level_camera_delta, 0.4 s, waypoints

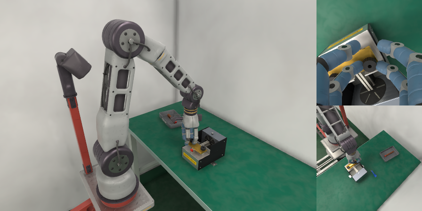R 132 614 822, 0 100 1, -12 -1 99, 23, tips 19 -20 147, 18 20 147, -18 18 147, -18 -17 149. Base. Camera 715, -1 46 89, 100 3 0

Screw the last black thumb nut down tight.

R501500498500486500504t500499500i500501500m500502500r500498501 B500500500
